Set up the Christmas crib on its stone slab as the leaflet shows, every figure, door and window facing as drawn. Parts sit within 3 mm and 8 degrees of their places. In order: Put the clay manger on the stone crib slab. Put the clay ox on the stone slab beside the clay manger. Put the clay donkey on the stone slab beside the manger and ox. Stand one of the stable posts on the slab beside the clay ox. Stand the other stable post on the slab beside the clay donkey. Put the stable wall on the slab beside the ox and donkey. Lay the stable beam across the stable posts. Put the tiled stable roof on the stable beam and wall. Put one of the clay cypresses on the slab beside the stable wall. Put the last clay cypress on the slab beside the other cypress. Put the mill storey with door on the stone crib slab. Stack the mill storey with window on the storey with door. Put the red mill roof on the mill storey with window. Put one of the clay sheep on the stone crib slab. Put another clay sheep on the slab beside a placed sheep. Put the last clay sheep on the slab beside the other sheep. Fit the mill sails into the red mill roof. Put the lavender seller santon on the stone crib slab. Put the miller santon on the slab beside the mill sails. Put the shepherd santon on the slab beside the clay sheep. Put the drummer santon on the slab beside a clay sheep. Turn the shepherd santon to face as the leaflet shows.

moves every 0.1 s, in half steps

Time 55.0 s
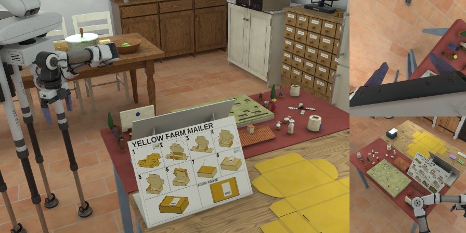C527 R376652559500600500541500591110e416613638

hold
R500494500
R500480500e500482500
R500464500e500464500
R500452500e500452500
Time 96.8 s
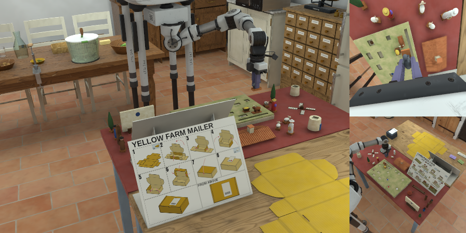C527 R584663637500600500534500406017e574601728

R418544492500486500500
R436574507
R462596509
R482602505
R494590501
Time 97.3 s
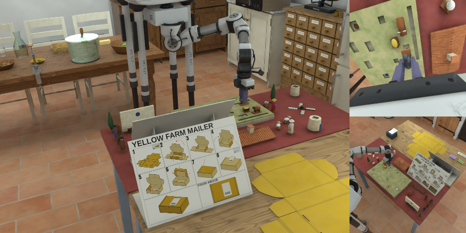C527 R572684638500600500538500407017e575606727

R498572501
R500554500
R500540500
R500522500
hold
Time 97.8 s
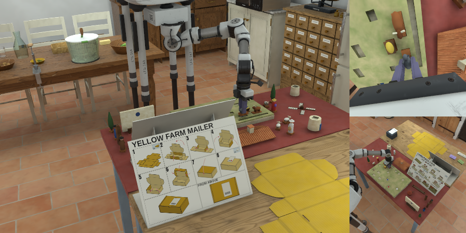C527 R572696638500600500538500407017e577613725

hold
hold
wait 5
R498502501499500498500
R497504499
R497506499
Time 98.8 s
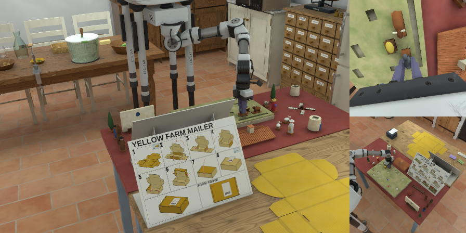C527 R572696638501600500538499407017e577612725

R497506499
R500508500
R500508500
R500508500
R500508500
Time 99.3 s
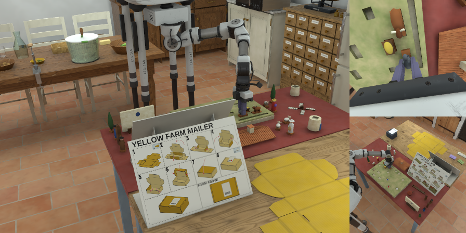C527 R572698638501600500538499407017e577614725

R500508500
R501508502
hold
R500502500
R500502500
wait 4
R500502500500500500512
hold
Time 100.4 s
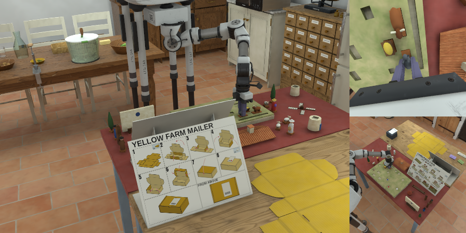C527 R572699638501600500538499407017e577614725

hold
hold
hold
hold
R500488500
R500468500
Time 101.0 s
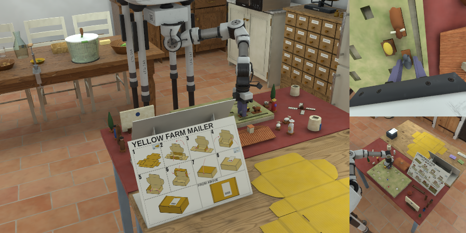C527 R572699638501600500538499407029e577614725

R500444500500502500500e498478513
R500424500
R486412496500506500507
R467408488500512500500
R440420482500516500500
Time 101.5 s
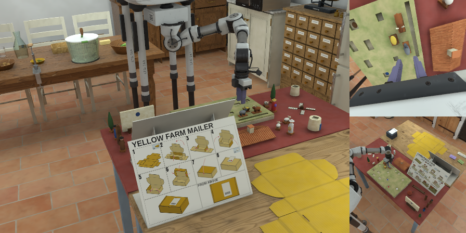C527 R569679637501600499533499406036e575605726

R419442476500520500500
R403466472500522500500
R397482469503522501500
R396494467501524502500
R396500467500526500500
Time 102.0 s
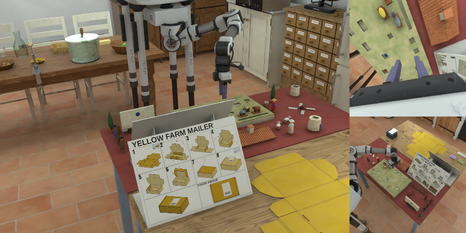C527 R544670630501600500514500401036e570599716

R397502469500528500500
R394502468500528500500
R394504468501528502500
R394502468501530502500e469514430
R396502467500530500500
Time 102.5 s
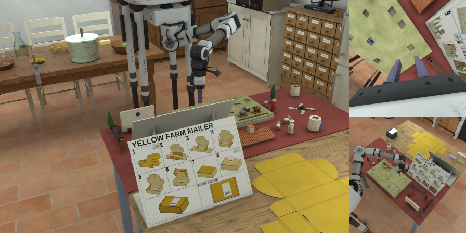C527 R517671622501600500488500401036e563600698

R396502467498530501500
R395504470501530502500
R395502470501532502500
R396502467500532500500
R396504467498530501500
